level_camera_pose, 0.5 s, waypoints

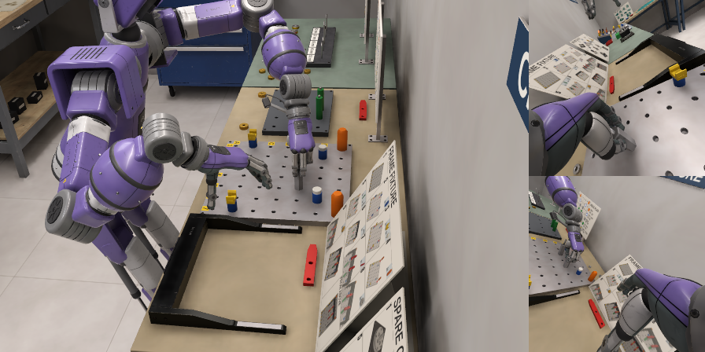R -94 681 977, 16 98 8, 88 -17 44, 96, tips 15 -12 123, 21 106 124, 4 106 125, -13 107 122. L 43 860 1325, 0 100 0, -12 0 99, 14, tips 16 -31 124, 24 -60 125, 6 -62 125, -10 -42 56. Base. Camera 924, -3 55 83, 100 6 0
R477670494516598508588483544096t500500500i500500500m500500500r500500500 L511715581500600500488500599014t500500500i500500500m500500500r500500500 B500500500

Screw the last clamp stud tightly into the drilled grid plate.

L511715581500600500569500572000t503471488i497516494m499515493r500501500
